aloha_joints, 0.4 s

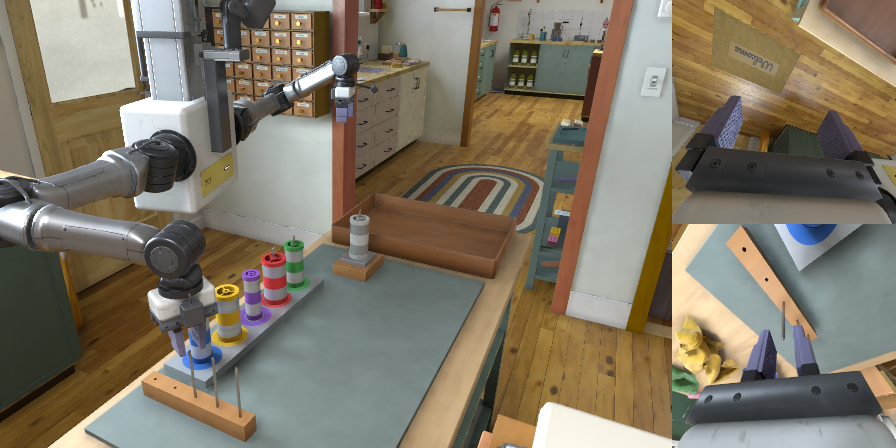R joints 72 104 -76 106 -87 85 -137, 307 -623 985, 0 0 -100, 65 76 0, 24. L joints -5 89 32 113 100 -116 24, 345 517 1135, 0 0 -100, 0 -100 0, 94. Torso joints 458. Base. Camera 698 -1266 1513, -19 90 -40, 98 21 0
[-0.082, 1.551, 0.560, 1.964, 1.747, -2.017, 0.426, 1.00, 1.261, 1.823, -1.331, 1.854, -1.514, 1.490, -2.390, 0.25, 0.458, 0.000, 0.000, 0.000]

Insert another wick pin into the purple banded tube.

[-0.082, 1.551, 0.560, 1.964, 1.747, -2.018, 0.426, 1.00, 1.234, 1.819, -1.371, 1.855, -1.527, 1.425, -2.388, 0.00, 0.458, 0.000, 0.000, 0.000]
